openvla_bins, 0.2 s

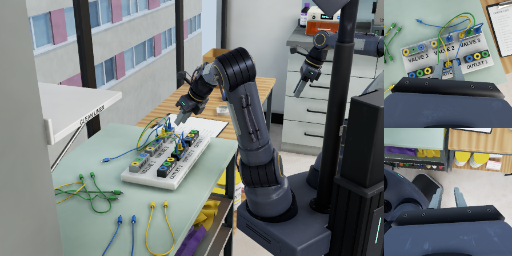R 408 -137 1745, -36 83 43, 17 -39 90, 30. L -40 -27 1601, -44 66 61, 64 -25 73, 21. Base. Camera 788, -1 -92 -40

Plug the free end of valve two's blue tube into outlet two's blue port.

128 128 128 128 128 128 70 137 130 112 105 143 149 65 128 128 128
